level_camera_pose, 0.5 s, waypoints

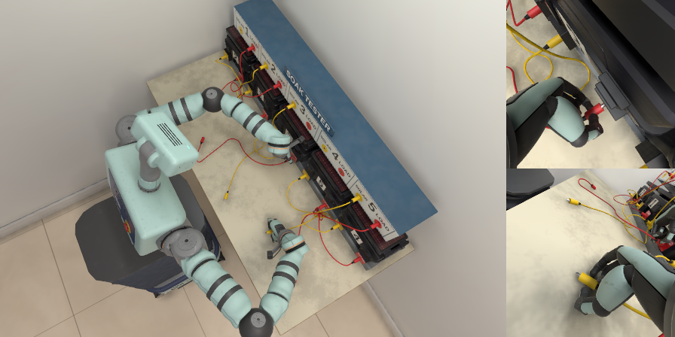R 95 1263 253, -17 98 -4, -24 0 97, 12, tips 14 22 90, 14 57 91, 6 37 62. L 171 1215 529, 51 79 -34, 41 -57 -71, 1, tips 14 -30 90, 16 -48 91, 6 -38 53. Base. Camera 1265, 2 93 38, 100 -2 0
R524816313483598496476500597012t500500500i500500500m500500500 L543804382551579466541443429001t500500500i500500500m500500500 B500500500

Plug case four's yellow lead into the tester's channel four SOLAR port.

Ri499500500m500500499 L546803383554579471548443434000t503479487i506522482
